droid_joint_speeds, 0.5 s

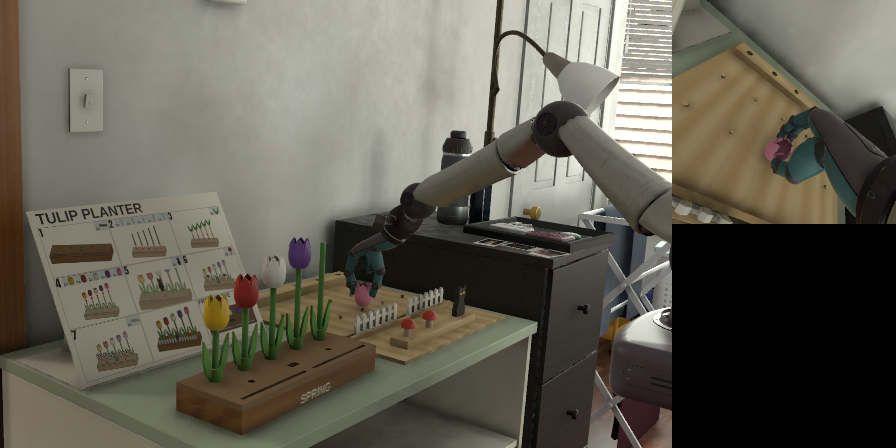R joints 20 62 13 59 -3 24 -15, 770 -124 57, 0 0 -100, 100 1 0, 29, tips 15 24 124, 24 69 125, 6 68 125, -10 42 56, -22 42 51. Torso joints 614. Base. Camera -197 1248 495, 60 -78 -17, -79 -61 5

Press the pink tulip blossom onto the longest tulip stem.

[-0.24, -0.41, -0.13, 0.36, 0.00, 0.01, 0.26, 0.85, 0.000, 0.000, 0.000, 0.000, 0.000, 0.000, 0.000, 0.000, 0.000, 0.000, 0.000, 0.000, 0.000, 0.000, 0.000, 0.000, 0.000, 0.000, 0.000]
